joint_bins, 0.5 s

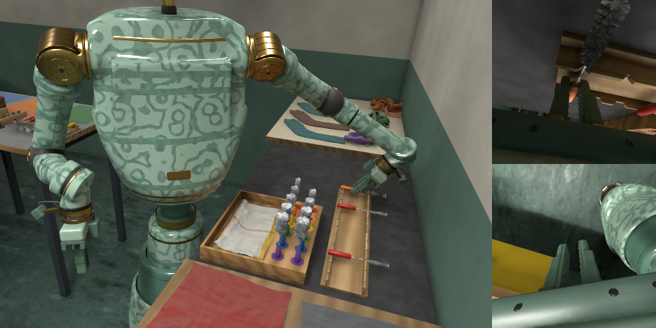R joints -19 20 -13 134 147 123 75, 247 -237 46, 13 -1 -99, -99 9 -13, 15. L joints -34 53 31 54 118 -124 46, 15 621 29, -33 -49 -81, 83 -55 -1, 13. Torso joints 405. Base. Camera 987 -77 646, -86 26 -43, 27 96 5

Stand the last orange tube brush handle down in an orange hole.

128 128 128 128 128 128 128 35 102 132 143 150 147 121 143 21 128 128 128 128
